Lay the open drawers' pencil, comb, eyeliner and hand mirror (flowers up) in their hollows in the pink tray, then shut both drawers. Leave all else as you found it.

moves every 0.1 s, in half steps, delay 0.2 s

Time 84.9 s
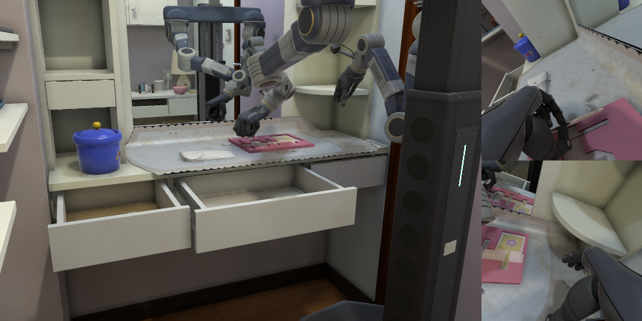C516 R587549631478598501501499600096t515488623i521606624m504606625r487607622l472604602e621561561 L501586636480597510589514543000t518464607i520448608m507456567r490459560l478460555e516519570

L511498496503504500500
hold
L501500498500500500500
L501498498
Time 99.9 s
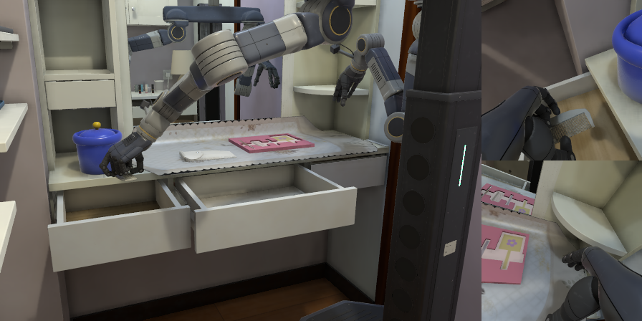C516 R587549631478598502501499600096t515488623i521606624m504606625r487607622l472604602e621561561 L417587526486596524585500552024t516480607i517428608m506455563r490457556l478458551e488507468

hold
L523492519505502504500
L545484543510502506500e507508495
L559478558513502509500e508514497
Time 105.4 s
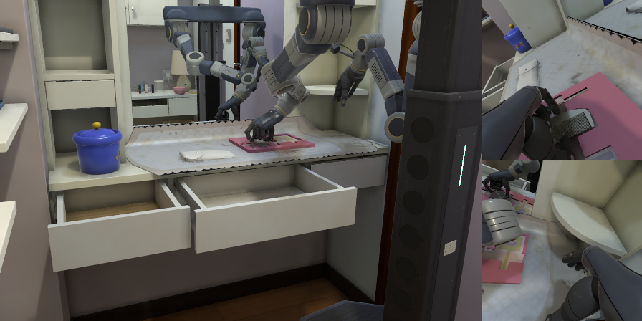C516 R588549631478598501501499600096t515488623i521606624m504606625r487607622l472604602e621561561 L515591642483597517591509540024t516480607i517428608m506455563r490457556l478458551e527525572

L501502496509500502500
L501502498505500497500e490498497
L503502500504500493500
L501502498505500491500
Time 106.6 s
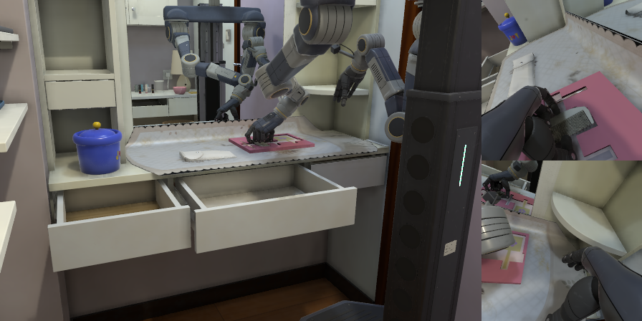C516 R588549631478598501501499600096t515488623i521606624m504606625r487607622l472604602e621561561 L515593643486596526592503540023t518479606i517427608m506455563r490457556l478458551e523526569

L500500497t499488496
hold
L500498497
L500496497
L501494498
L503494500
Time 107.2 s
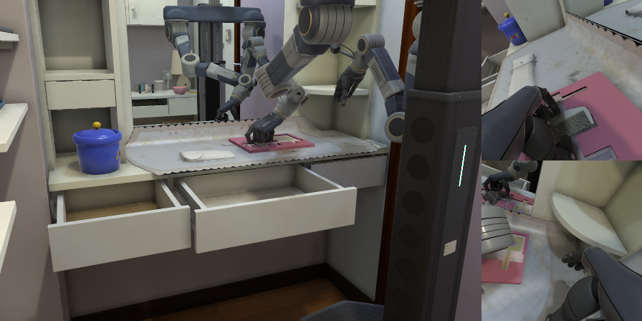C516 R588549631478598501501499600096t515488623i521606624m504606625r487607622l472604602e621561561 L515592642486596526592503540023t518479607i517427608m506455563r490457556l478458551e523526569

L503494500
hold
hold
hold
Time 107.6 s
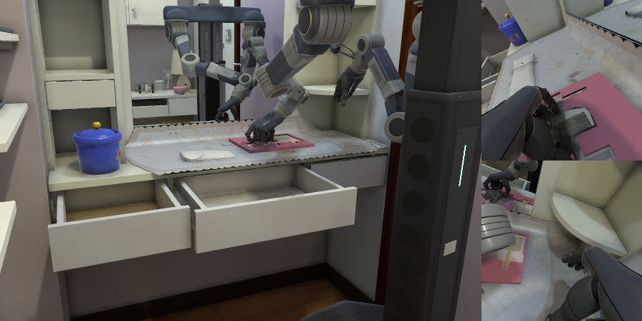C516 R588549631478598501501499600096t515488623i521606624m504606625r487607622l472604602e621561561 L516592643486596526592502540023t517479607i517427608m506455563r490457556l478458551e523526569

L500498497500502500500
L500500497497504500500
hold
L501502498499502502500
L501504498
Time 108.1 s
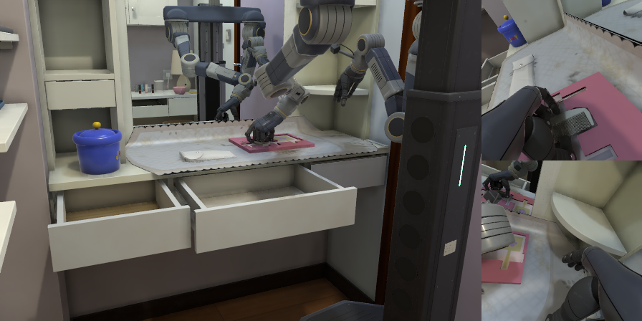C516 R588549631478598501501499600096t515488623i521606624m504606625r487607622l472604602e621561561 L516592643486596525592503538023t517479607i517427608m506455563r490457556l478458551e523526569

L503504497
L501504496
L500504497
L498504499
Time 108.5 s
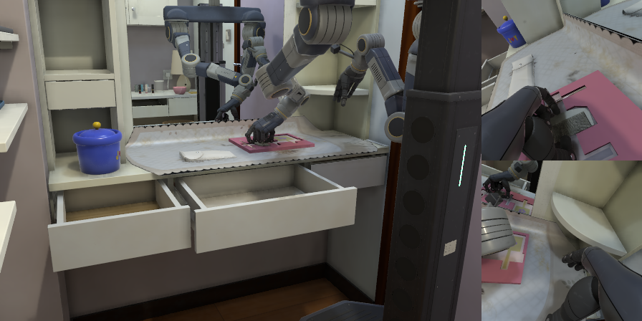C516 R588549631478598501501499600096t515488623i521606624m504606625r487607622l472604602e621561561 L516593642486596525592504538023t517479607i517427608m506455563r490457556l478458551e523527569

L501504498
L501498498
hold
hold
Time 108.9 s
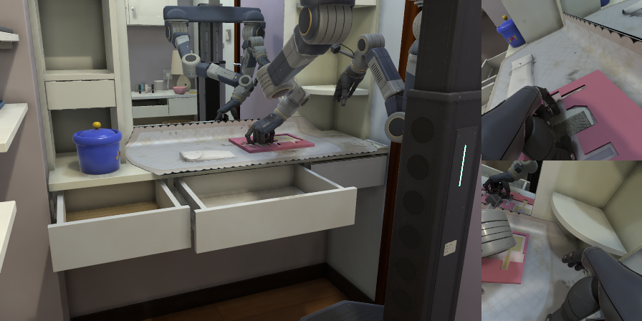C516 R588549631478598501501499600096t515488623i521606624m504606625r487607622l472604602e621561561 L516593642486596525592504538023t517479606i517427608m506455563r490457556l478458551e524527569

hold
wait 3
Ri499500500m500490500r500497501
Ri497500500m500466493r500476499l501488505
Ri495500500m501446471r501442481l505457504
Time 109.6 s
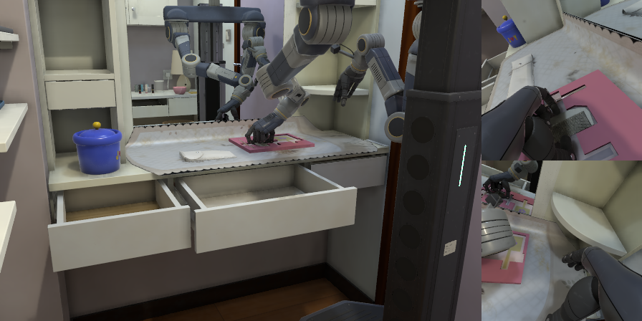C516 R588549631478598501501499600096t515488623i521606624m504604625r487606622l472604602e621561561 L516593643486596525592504538023t517479606i517427608m506455563r490457556l478458551e524527569

Ri495500500m502452457r502441455l507438480 Lt499488497i502514495
Rm501475463r503464451l505452456
Rl503480459
Rm501498493
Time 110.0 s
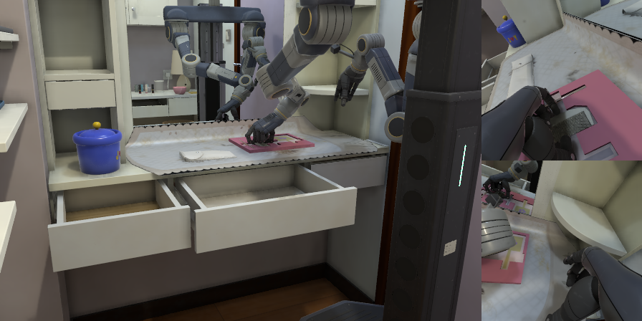C516 R588549631478598501501499600073t515488623i516605624m505547589r489543589l478547595e621561561 L516593643486596525592504538024t517480607i517427608m506455563r490457556l478458551e524527569

Rm501500495r500500497l500501492
Rr500500498
Rr500500498
Rr500500498
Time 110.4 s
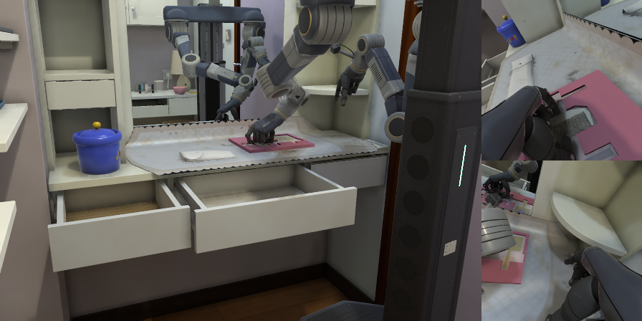C516 R588549631478598501501499600072t515488623i515605624m506544576r490539570l479539561e621561561 L516593643486596525592504538024t517480607i517428608m506455563r490457556l478458551e523527569

Rr500500498
hold
Rt500507502i500487502r500501499 Lt499493498i501508497
Rt500512501i500483498r500501499 Lt500499500i500501500
Rt500511501i500485496 L501496498t500502500i500499500
Rt500510499i500488486 Lt499503500i500497500
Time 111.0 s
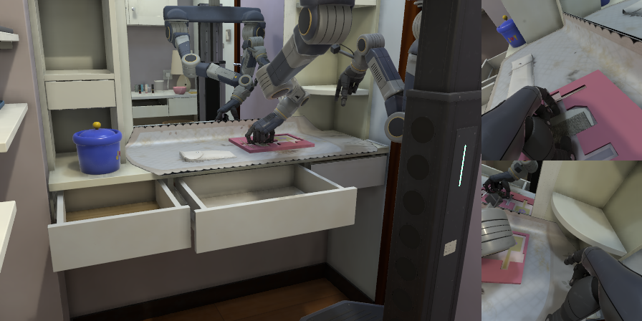C516 R588549631478598501501499600059t515494625i515593625m507544575r490540566l478539560e621561561 L516593643486596525592504538024t517480607i517427608m506455563r490457556l478458551e523527569

R491498498503498500500t500509494i501488485 L500488497t499504500i500495500
R473496498509492502500t500511487i502490489 L500472497i499496500m500501504r500501504l501502502
R453492499516486503500t500511484i501490496 L495456496m500501506l500501503
R441490502521482503500t501511488i501494499 L486444488502502501500m500500506r500503504l501502505
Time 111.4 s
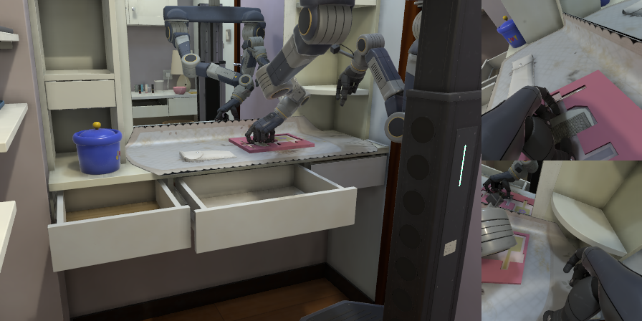C516 R585549632477597504498496600036t516509619i516576608m507544575r490540566l478539560e622561561 L516590642486596525592504538030t516484607i516423608m506455564r490458557l478458551e522526569

R432490500524480502500t501511494i500495500 L470442477503504505500m500500506r500501505l500501504
R426490500527478502500t501510498i500497500 L447450463504506511500m500500505r500501505
R422490502527478502500t500503499i501493498m500499499r500500499l500500499 L431460449504508514500m500501504r500500504l500500502e425502446
R422488502528478501500t499496500i500499500r499500500 L423468442504510514500e421500435
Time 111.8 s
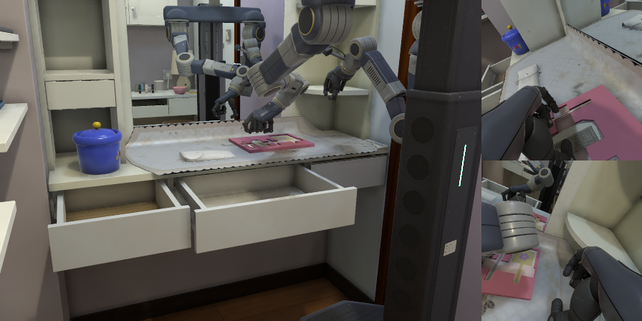C516 R572547633475596515485481597021t517521607i517569608m507544575r490540566l478539560e625561561 L511580639484595527593506536030t516484607i516423608m506456571r490460562l478460556e512526564

R422488502530478499500t500501500r499500500 L419472441504510514500m500500501l500500502e428502428
R425490502530478499500t501503500r500500501 L419474441504510514500r500500501e436500424
R425490502530478499500t501505500r501500500l501500500 L422476441504512514500l501500501e441496421
R425490502528478498500t500506498i501493498m500500499r500500499l501500499 L422478441503510515500e447492418
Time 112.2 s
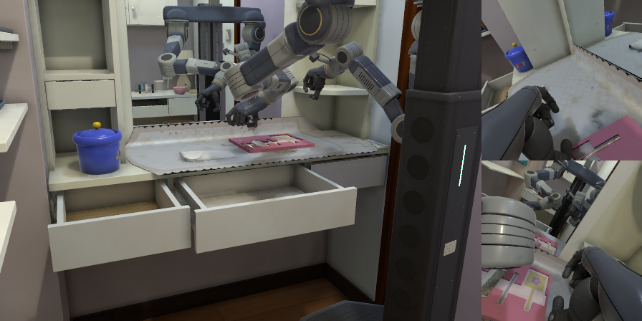C516 R555545634472591531469461587018t516523607i517567608m507543574r489540566l478539559e624561560 L493573627476592531595515529030t516484607i516423608m506457574r490460565l478460558e495526548

R428492499527478496500t500501500i500499500m500500501r500500499l501500500 L420478443504510517500l501501501e454490419
R430496496528478495500i500501500r500500501 L422480444504510517500e459486415
R436500492526476494500r500500501l500500501 L425484446503508515500e467484419
R442504488523474491500 L431486449502508513500e474482425
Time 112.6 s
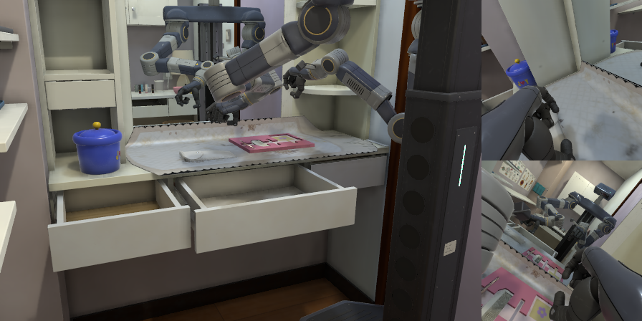C516 R537543635468584544454446570011t517528606i518565607m507543574r490540565l479539559e620560560 L475568614469588536594525522030t516484607i516423608m506456574r490460566l479461560e484523529

R450508484521474491500 L440486454502508513500e479482432
R456512478518472489500 L447488460502506513500e484482442
R462516473516472487500 L453490465502506510500e490484450
R469518468513470488500 L459490471501506508500e494484458
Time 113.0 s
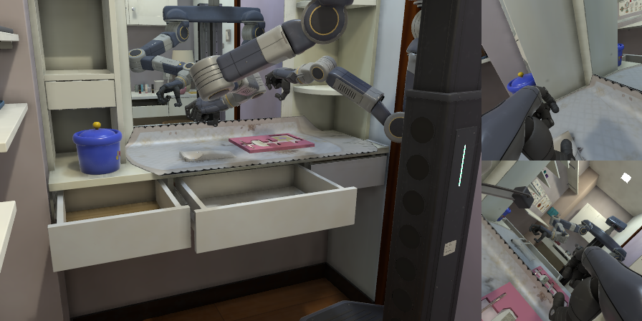C516 R524544632465578551438439550014t517526607i517567608m507543575r490540566l479539560e618560561 L460565604462584540593534516030t516484607i516423608m506456574r490460566l479461560e480519513

R475522465512470486500 L471492478e496488471
R479524463512470486500 Le499498489
R483526462509470484500 L501498498502500501500
R490530460506470484500 L503498500
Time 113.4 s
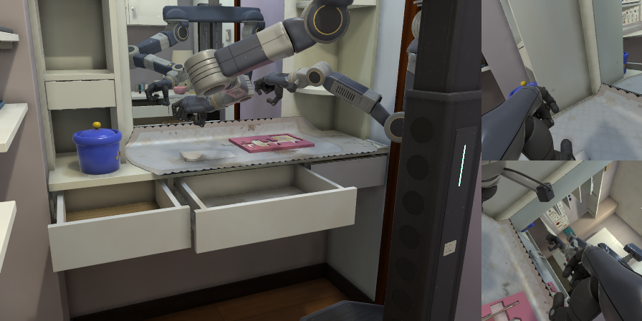C516 R516549623461577551421444525014t517526607i517567608m507543575r490540566l479539560e620560563 L452563598460582542591538513030t516484607i516423608m506456574r490460566l479461560e479517506

R498532456503470481500
R507534451500470479500
R516534448498472477500
R524536447497474476500
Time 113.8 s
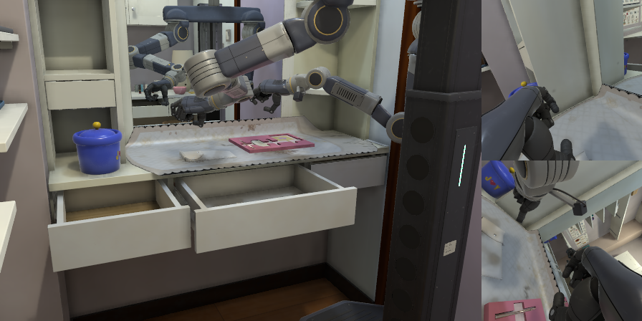C516 R515557614462581544410456504014t517526607i517567608m507543575r490540566l479539560e622561564 L451563598459581542591539514030t516484607i516423608m506456574r490460566l479461560e479517506

R530540447492476475500
R535542446490478475500
R538540446488478477500
R541540446487476476500
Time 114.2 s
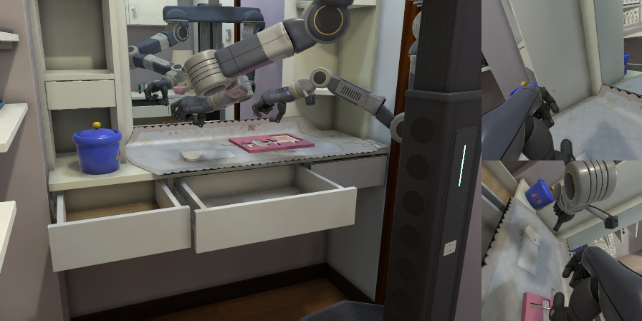C516 R521566601470589534405473488014t517526607i517567608m507543575r490540566l479539560e625561564 L452563598459581542591539514030t516484607i516423608m506456574r490460566l479461560e479517506

R541540446485476477500
R540542447485478477500
R541544448484476476500
R541544448484476479500
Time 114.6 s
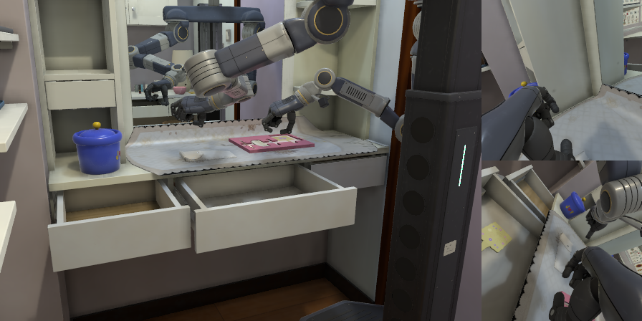C516 R529575590480596522404486475014t517526607i517567608m507543575r490540566l479539560e629562564 L452563598459581542591539514030t516484607i516423608m506456574r490460566l479461560e479517506

R540550450484476481500
R540556453483474483500
R538562461485476484500
R533568470489478488500
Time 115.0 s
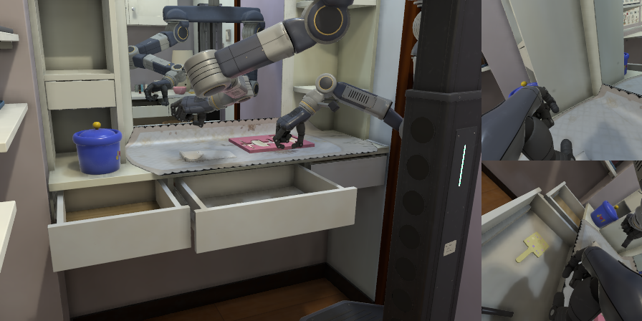C516 R539587577494600506411498455014t517526607i517567608m507543575r490540566l479539560e632562564 L452563598459581542591539514030t516484607i516423608m506456574r490460566l479461560e479517506

R526568482492480494500
R520564496497486497500
R516558503498490499500
R512550505500490500500
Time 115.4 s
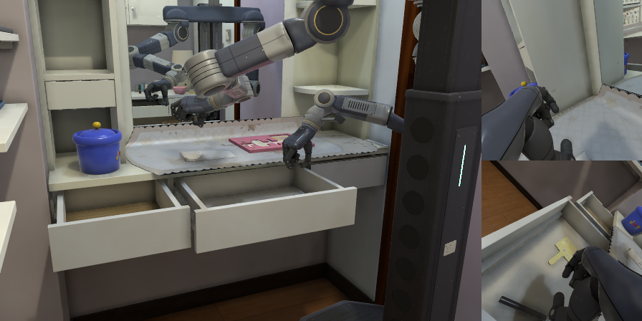C516 R545602573500600500418500443014t517526607i517567608m507543575r490540566l479539560e635562564 L452563598459581542591539514030t516484607i516423608m506456574r490460566l479461560e479517506

R509536502502492501500
R504516501
hold
hold
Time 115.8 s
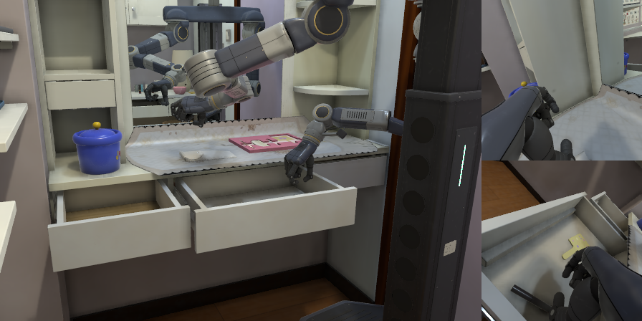C516 R547611574500600500421501438014t517526607i517567608m507543575r490540566l479539560e636562564 L451563598459581542591539514030t516484607i516423608m506456574r490460566l479461560e479517506

hold
hold
hold
R503498500 L504498501
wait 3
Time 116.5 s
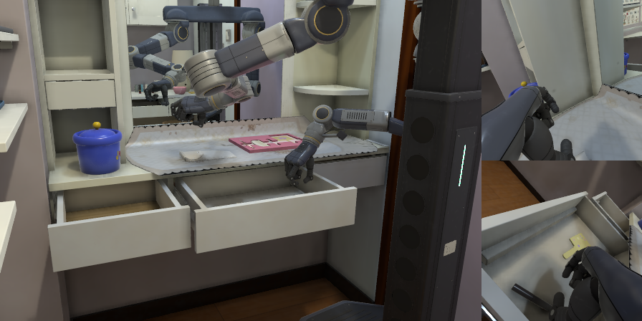C516 R547610574500600501421500439014t517526607i517567608m507543575r490540566l479539560e636562564 L452563598459581542591539514030t516484607i516423608m506456574r490460566l479461560e479518506

R504516501499502502500
R507534504
R510542506499502502500
R510540506
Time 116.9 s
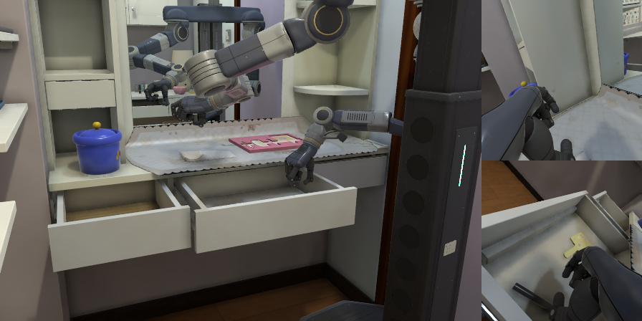C516 R547615574500600500420500439014t517526607i517567608m507543575r490540566l479539560e637562564 L452563598459581542591539514030t516484607i516423608m506456574r490460566l479461560e479518506

R510536503500502500500
R509532502
R507528501
R504522501
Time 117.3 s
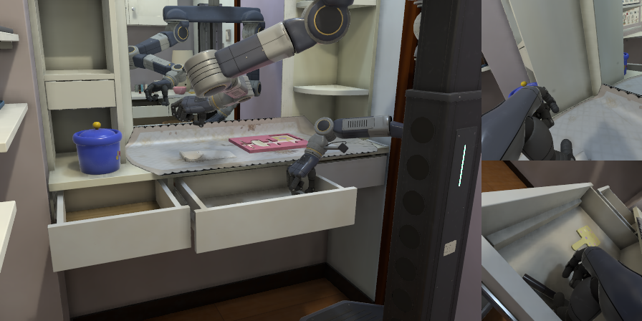C516 R549623575500600499420500440014t517526607i517567608m507543575r490540566l479539560e638562563 L452563598459581542591539514030t516484607i516423608m506456574r490460566l479461560e479518506

hold
R503502500
hold
hold
